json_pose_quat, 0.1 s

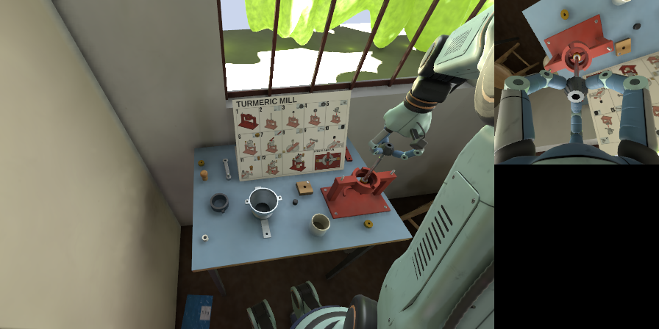R 297 -320 243, 0 -1 -100, 90 44 0, 32, tips 0 -25 132, 21 11 131, -21 12 132. Base. Camera 49 183 676, 60 -23 -77, -35 -94 0
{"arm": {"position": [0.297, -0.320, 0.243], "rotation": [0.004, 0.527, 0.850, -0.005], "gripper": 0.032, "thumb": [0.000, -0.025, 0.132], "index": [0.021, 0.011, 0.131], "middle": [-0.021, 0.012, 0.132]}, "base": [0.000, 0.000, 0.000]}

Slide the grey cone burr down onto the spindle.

{"arm": {"position": [0.297, -0.320, 0.238], "gripper": 0.017, "thumb": [0.000, -0.021, 0.130], "index": [0.014, 0.009, 0.128], "middle": [-0.014, 0.007, 0.128]}}
